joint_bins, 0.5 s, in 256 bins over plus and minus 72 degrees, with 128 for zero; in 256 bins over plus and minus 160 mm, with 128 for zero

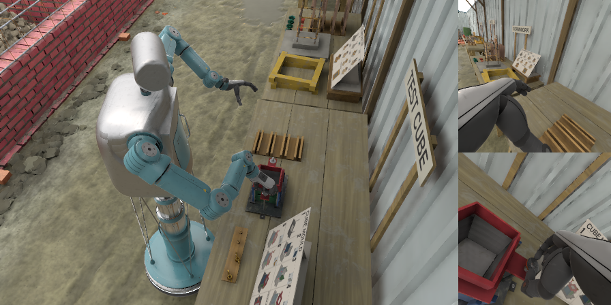R joints 53 18 -85 90 16 -90 100, 471 -86 144, 2 -2 -100, 91 -42 2, 14, tips 17 26 107, 17 66 108, 6 43 68. L joints 67 94 -107 121 -18 -36 173, 418 435 275, 63 -44 -64, -58 -82 0, 96, tips 15 26 115, 21 -119 116, 4 -120 117. Torso joints 489. Base. Camera 329 -1013 1421, -1 68 -73, 100 -1 -2

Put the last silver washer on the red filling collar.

126 127 127 125 126 131 128 28 128 128 128 128 128 128 128 128 128 128 128 128 128 128 128 128 255 128 128 128 128 128 128 128 128 128 128 128 128 128
